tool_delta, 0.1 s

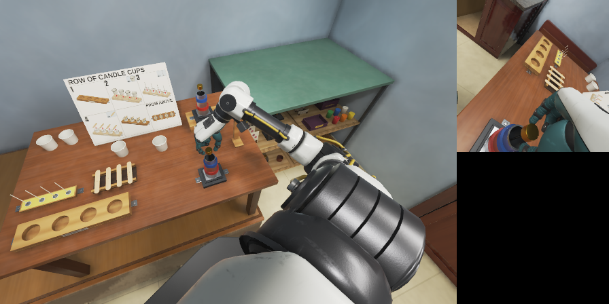R -69 545 434, 1 100 1, -94 1 -34, 18, tips 15 24 124, 15 70 126, 7 44 73, -10 40 66, -21 39 59. Base. Head -45 52. Camera 721, 0 79 62, 100 0 0

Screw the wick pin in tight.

R499502499499501463499t500500500i500499500m500500501l500500500 B500500500
